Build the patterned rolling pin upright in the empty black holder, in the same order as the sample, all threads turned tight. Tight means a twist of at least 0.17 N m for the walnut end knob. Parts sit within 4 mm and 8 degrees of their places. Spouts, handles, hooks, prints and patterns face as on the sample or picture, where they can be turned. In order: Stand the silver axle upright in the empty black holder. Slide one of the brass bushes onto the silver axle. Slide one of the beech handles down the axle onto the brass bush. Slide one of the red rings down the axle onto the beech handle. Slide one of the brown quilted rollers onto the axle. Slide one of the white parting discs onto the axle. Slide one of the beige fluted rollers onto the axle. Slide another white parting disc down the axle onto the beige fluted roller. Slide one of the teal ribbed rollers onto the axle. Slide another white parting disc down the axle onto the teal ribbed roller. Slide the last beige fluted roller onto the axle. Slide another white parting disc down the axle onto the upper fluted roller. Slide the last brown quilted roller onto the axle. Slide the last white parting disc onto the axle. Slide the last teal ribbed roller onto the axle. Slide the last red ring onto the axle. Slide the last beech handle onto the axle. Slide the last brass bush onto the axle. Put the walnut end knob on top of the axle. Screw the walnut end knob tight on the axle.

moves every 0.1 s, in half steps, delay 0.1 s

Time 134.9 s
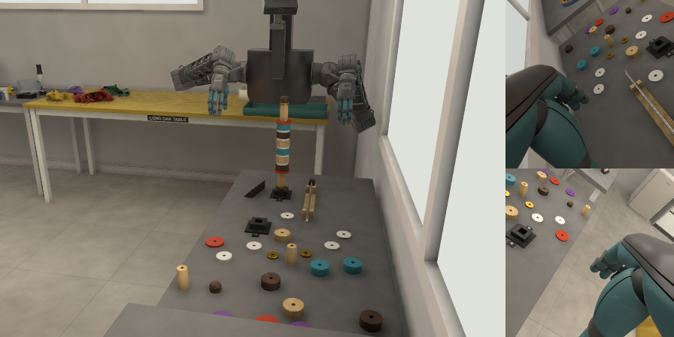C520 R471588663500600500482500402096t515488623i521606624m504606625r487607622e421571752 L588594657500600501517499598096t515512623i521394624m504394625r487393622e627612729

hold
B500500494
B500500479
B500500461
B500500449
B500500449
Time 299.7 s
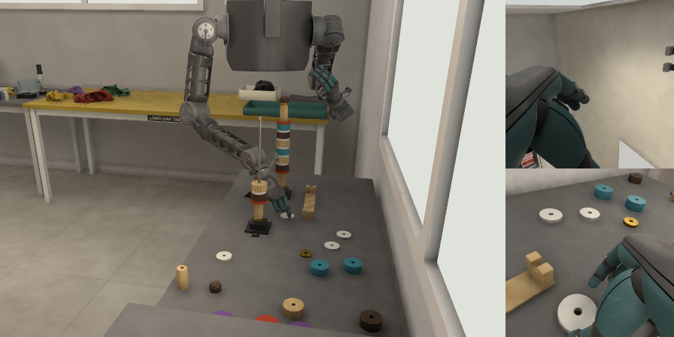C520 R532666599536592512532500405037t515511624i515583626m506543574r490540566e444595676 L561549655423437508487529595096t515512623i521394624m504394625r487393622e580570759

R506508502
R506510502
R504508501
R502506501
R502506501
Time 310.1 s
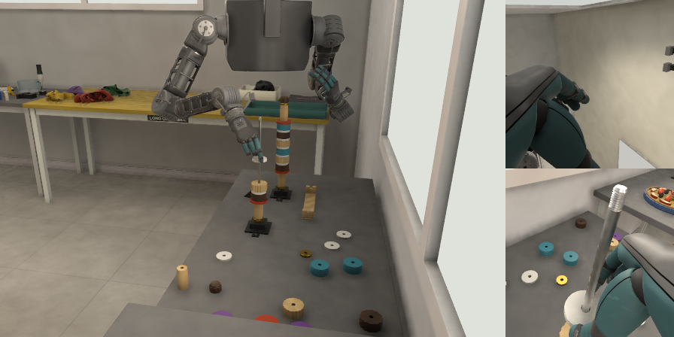C520 R508612578537592509522501403028t516517624i515575625m506544567r490541559e421584660 L561549655423437508487529595096t515512623i521394624m504394625r487393622e580570759

R500570500t499506499
R500554500
R500540500
R500528500
R500516500
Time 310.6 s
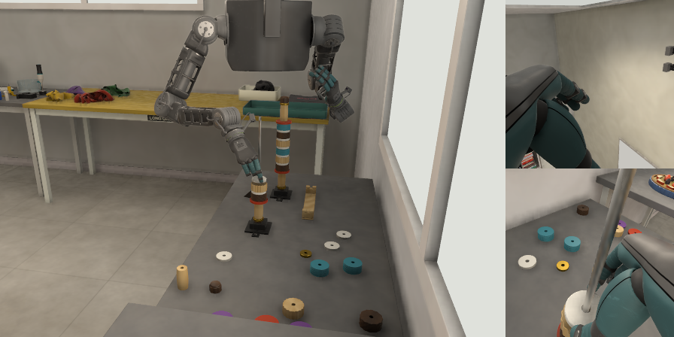C520 R508625578537592509522500403027t514517624i515575625m506544567r490541559e422586664 L561549655423437508487529595096t515512623i521394624m504394625r487393622e580570759

R500506500
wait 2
Rt501505500i501496500
Rt500502500i500499500
Rt500499500i500501500
Rt500497500i500503500
Rt500495500i500505500
Rt500483500i500517500m500499503r500499503
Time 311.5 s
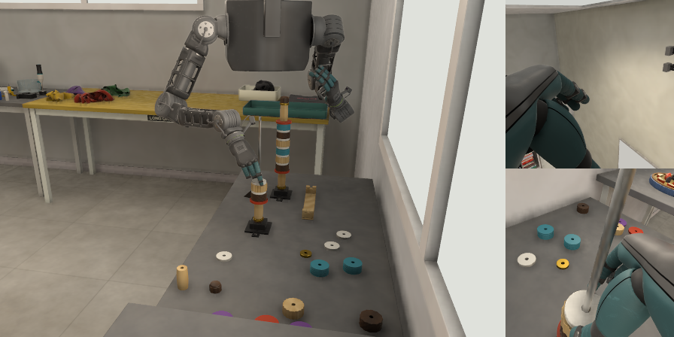C520 R508626578537592509522500403032t514514624i515578625m506544567r490541559e422586664 L561549655423437508487529595096t515512623i521394624m504394625r487393622e580570759

Rt501478500i500525499m500499505r500499505
Rt501481499i500522498m500500506r500499505
Rt501490499
Rt500493499i501505499m500500503r500500502
hold
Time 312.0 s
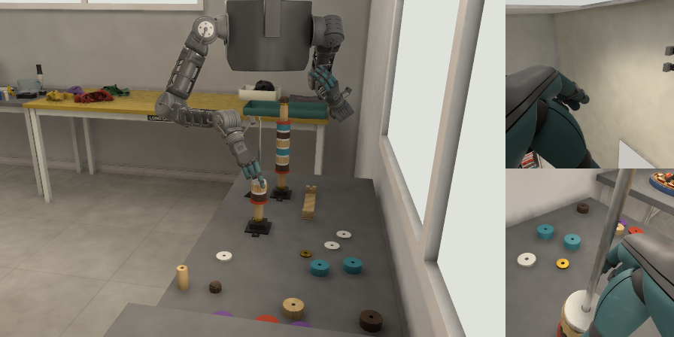C520 R508626578537592509522500403070t515489623i515605624m506544573r490540565e422586664 L561549655423437508487529595096t515512623i521394624m504394625r487393622e580570759

hold
hold
R483496495t500504501i499492502
R463492490500498500500t500516502i499483502
R438492485500496500500t500516501i500484501
R426494484500492500500t500512500i500489500
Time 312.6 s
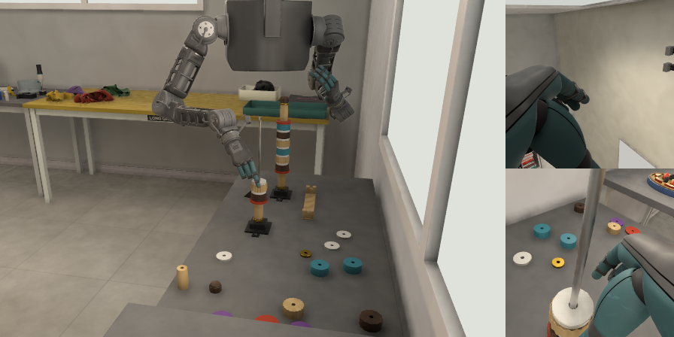C520 R500625576537592509524500403051t515501625i515591626m506543574r490540566e417583664 L561549655423437508487529595096t515512623i521394624m504394625r487393622e580570759

R435504489500486500500t500502500i500497500
R449518490500480500500t500501500i500498500
R457542497500480500500t500502500i500499500
R456556501501484498500
R460550504501488498500i500501500
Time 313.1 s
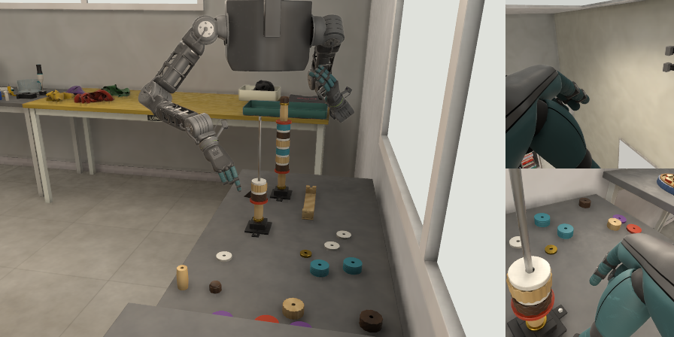C520 R486632574535592515538500408044t515506625i515587625m506543574r490540566e407576662 L561549655423437508487529595096t515512623i521394624m504394625r487393622e580570759

R469532500500492500500
R484516500
R496504499500498500500
hold
hold
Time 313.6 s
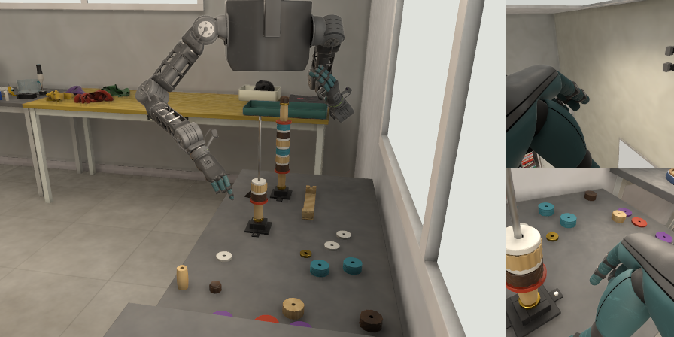C520 R481637575535592516542500409044t515506625i515588625m506543574r490540566e405575662 L561549655423437508487529595096t515512623i521394624m504394625r487393622e580570759

R500500500
B505498507
B515495518
B526492532
B536488544
B544484554
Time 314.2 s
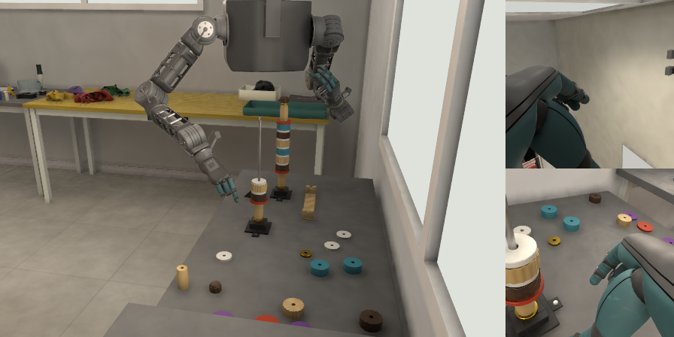C520 R489637565534592519548500412044t515506625i515588625m506543574r490540566e407575643 L562549650423437503480529594096t515512623i521394624m504394625r487393622e573570754

B550479562
B555474569
B557470574
B557466576
B554463575
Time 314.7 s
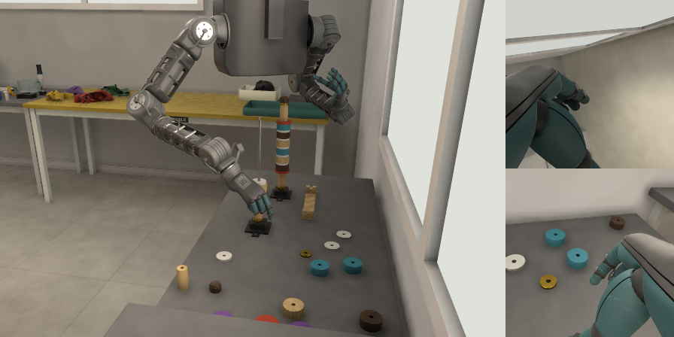C520 R516637531528592526568500427044t515506625i515588625m506543574r490540566e418575584 L566549632424437484458529586096t515512623i521394624m504394625r487393622e548570735

B550461572
B544462567
B537464560
B529469550
B522475539
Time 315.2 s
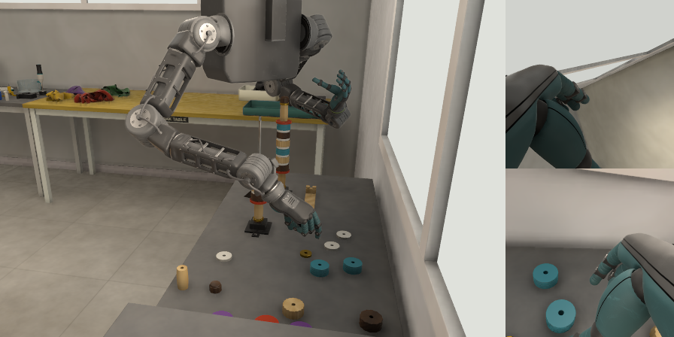C520 R543636506520592533584500446044t515506625i515588625m506543574r490540566e432575535 L566549616431437465438529573096t515512623i521394624m504394625r487393622e524570713

B514483526
B506491513
hold
hold
hold
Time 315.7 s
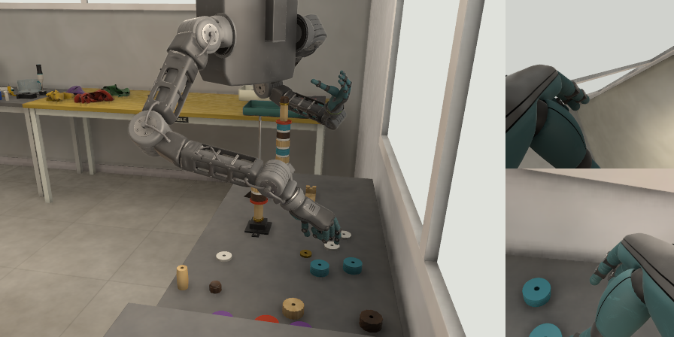C520 R549637501518592534588500452044t515506625i515588625m506543574r490540566e436575526 L565549613433437461433529568096t515512623i521394624m504394625r487393622e518570708

hold
hold
hold
hold
R499514504500504500500
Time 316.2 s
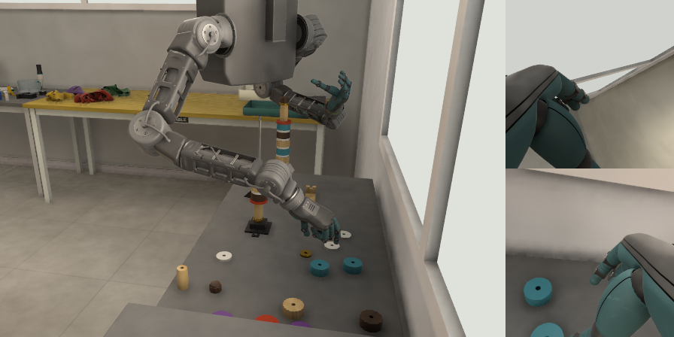C520 R549637501518592534588500452044t515506625i515588625m506543574r490540566e436575526 L565549613433437461433529568096t515512623i521394624m504394625r487393622e518570708

R495532509500508500500
R493552519500512500500
R490564522500514500500
R490570522500516500500
R491570518498516499500
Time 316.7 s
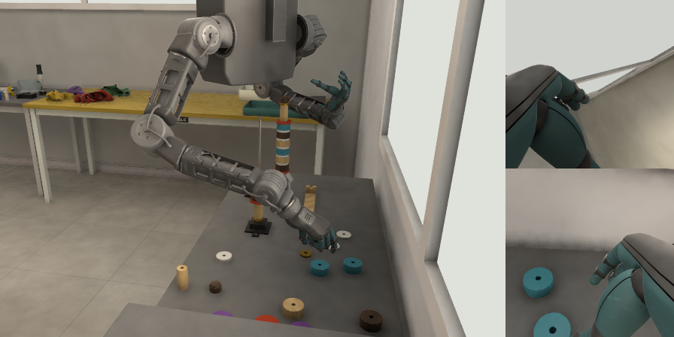C520 R548648505522592532583500444044t515506625i515588625m506543574r490540566e436580534 L565549613433437461433529568096t515512623i521394624m504394625r487393622e518570708

R495558511498510499500
R498542506500504500500
R501520498
R501506498
hold
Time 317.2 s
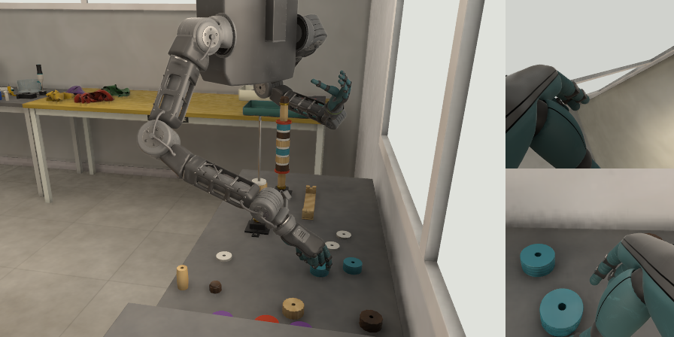C520 R547660506524592530579500439044t515506625i515588625m506543574r490540566e438583538 L565549613433437461433529568096t515512623i521394624m504394625r487393622e518570708

hold
R505504505
R509510513
R513516520
R517522523
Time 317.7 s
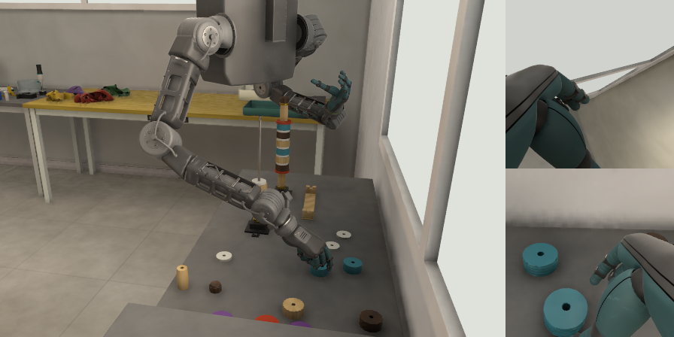C520 R549662509524592530579500439044t515506625i515588625m506543574r490540566e439585539 L565549613433437461433529568096t515512623i521394624m504394625r487393622e518570708

R516524519
R511522513
R504518507
R501512502
R502506501
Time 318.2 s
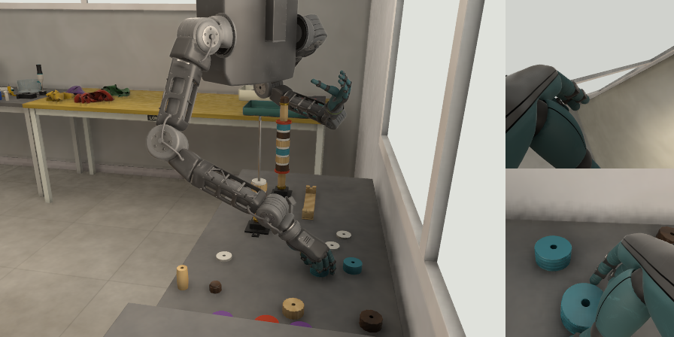C520 R551667512524592530579500439044t515506625i515588625m506543574r490540566e443587541 L565549613433437461433529568096t515512623i521394624m504394625r487393622e518570708

hold
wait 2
Rt500504500i500495500
hold
hold
Rt500503500i500495500
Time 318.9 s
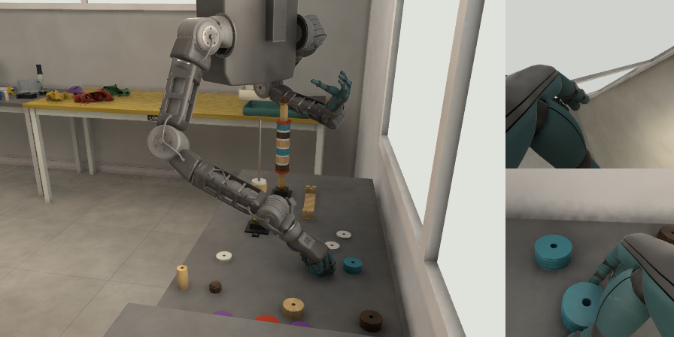C520 R551667512524592530579500439038t515509625i515583625m506543574r490540566e443587542 L565549613433437461433529568096t515512623i521394624m504394625r487393622e518570708

Rt500503500i500495500
Rt500503500i500495500
Rt500503500i500495500
Rt500504500i500495500
Rt500499500i500499500
Rt500504500i500496500
